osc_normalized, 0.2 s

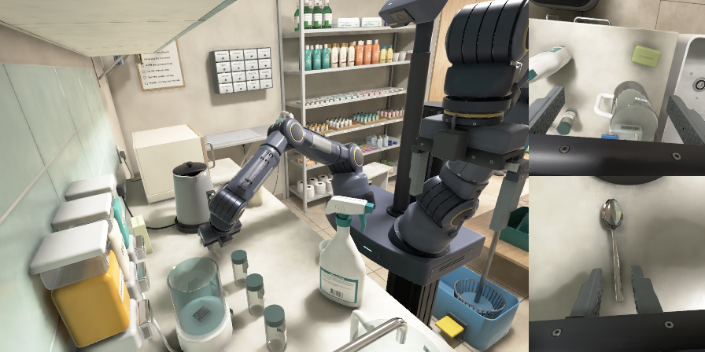R 627 -110 43, 9 -57 -82, -99 -16 0, 30. L 358 383 332, 0 0 -100, 0 100 0, 110. Camera 751 599 547, -36 -85 -39, -90 42 -7

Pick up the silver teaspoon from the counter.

[0.014, -0.053, -0.080, -0.001, 0.002, 0.009, 0.68, 0.000, 0.000, 0.000, 0.000, 0.000, 0.000, -1.00]
